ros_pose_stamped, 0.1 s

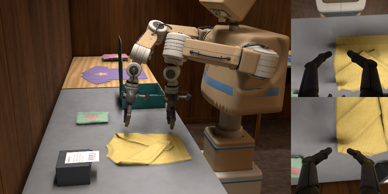R 472 -31 72, 17 10 -98, -3 99 10, 39, tips 0 -28 146, 0 27 146. L 276 -13 61, 0 0 -100, -1 100 0, 40, tips 0 29 146, 0 -28 147. Base. Camera 560 1295 628, -12 -94 -32, -99 13 0
right_pose: {position: {x: 0.4723, y: -0.0311, z: 0.0716}, orientation: {x: -0.009, y: 0.995, z: 0.051, w: 0.085}}
right_gripper: {position: 0.0393}
right_thumb: {thumb_x: 0.0000, thumb_y: -0.0284, thumb_z: 0.1459}
right_index: {index_x: 0.0000, index_y: 0.0275, index_z: 0.1464}
left_pose: {position: {x: 0.2757, y: -0.0133, z: 0.0607}, orientation: {x: 0.003, y: -1.000, z: 0.001, w: 0.001}}
left_gripper: {position: 0.0401}
left_thumb: {thumb_x: 0.0000, thumb_y: 0.0287, thumb_z: 0.1460}
left_index: {index_x: 0.0000, index_y: -0.0280, index_z: 0.1467}
base: {forward: 0.0000, left: 0.0000, turn_left: 0.000}

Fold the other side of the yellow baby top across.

right_pose: {position: {x: 0.4727, y: -0.0311, z: 0.0701}, orientation: {x: -0.009, y: 0.995, z: 0.051, w: 0.085}}
right_thumb: {thumb_x: 0.0000, thumb_y: -0.0292, thumb_z: 0.1457}
right_index: {index_x: 0.0000, index_y: 0.0279, index_z: 0.1463}
left_pose: {position: {x: 0.2758, y: -0.0133, z: 0.0608}, orientation: {x: 0.003, y: -1.000, z: 0.001, w: 0.001}}
left_gripper: {position: 0.0398}
left_thumb: {thumb_x: 0.0000, thumb_y: 0.0295, thumb_z: 0.1458}
left_index: {index_x: 0.0000, index_y: -0.0277, index_z: 0.1466}
base: {forward: 0.0000, left: -0.0002, turn_left: 0.000}
